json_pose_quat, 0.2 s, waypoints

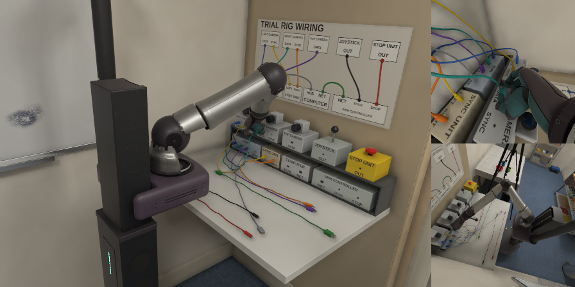R 685 216 159, 71 -1 -70, -3 100 -4, 5, tips 19 33 107, 18 59 108, 7 45 63, -10 44 56, -22 42 51. Base. Camera -446 -806 683, 60 71 -36, 77 -64 4
{"arm": {"position": [0.685, 0.216, 0.159], "rotation": [0.384, -0.024, 0.923, -0.013], "gripper": 0.005, "thumb": [0.019, 0.033, 0.107], "index": [0.018, 0.059, 0.108], "middle": [0.007, 0.045, 0.063], "ring": [-0.010, 0.044, 0.056], "little": [-0.022, 0.042, 0.051]}, "base": [0.000, 0.000, 0.000]}

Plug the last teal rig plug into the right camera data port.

{"arm": {"position": [0.693, 0.211, 0.162], "rotation": [0.388, -0.041, 0.921, -0.002], "gripper": 0.000, "thumb": [0.020, 0.056, 0.091], "index": [0.023, 0.037, 0.092], "ring": [-0.010, 0.043, 0.055]}}
